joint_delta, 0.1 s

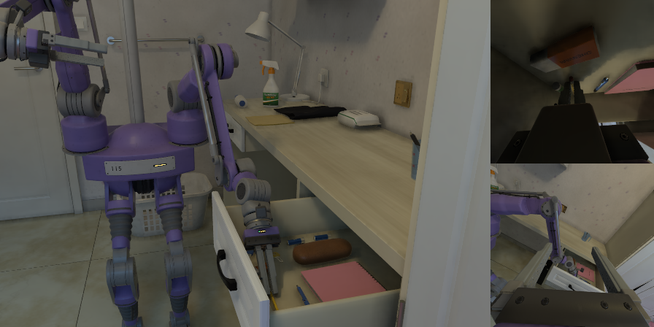R joints 13 12 99 77 108 56, 423 -51 504, -13 97 -19, 91 20 36, 80. L joints 10 58 146 19 35 157, 664 268 14, 75 -4 -66, 5 100 0, 6. Torso joints 274. Camera 1371 41 554, -92 23 -32, 24 97 -1

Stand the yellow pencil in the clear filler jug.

L501475487502500498494
